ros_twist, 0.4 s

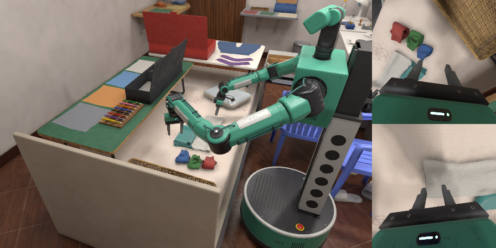R 631 -340 65, 15 11 -98, -21 97 8, 40. L 689 258 265, 2 -2 -100, 81 59 0, 60. Base. Camera 149 1324 1150, 33 -75 -57, -91 -41 0

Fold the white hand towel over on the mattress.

right_twist: {linear: {x: -0.006, y: 0.000, z: -0.013}, angular: {x: 0.02, y: -0.01, z: -0.33}}
right_gripper: {position: 0.040}
left_twist: {linear: {x: 0.010, y: 0.090, z: 0.061}, angular: {x: 0.04, y: 0.02, z: 0.24}}
left_gripper: {position: 0.060}
cmd_vel: {linear: {x: 0.000, y: 0.000}, angular: {z: 0.000}}
